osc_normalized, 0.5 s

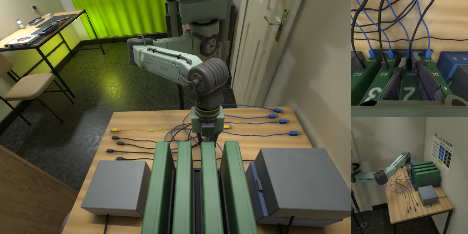R 778 -81 124, 16 -2 -99, 12 99 0, 12. Camera 1053 -142 592, -67 -5 -74, 5 99 -11

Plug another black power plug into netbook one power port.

[-0.014, -0.001, 0.028, 0.000, 0.000, 0.000, 0.55]
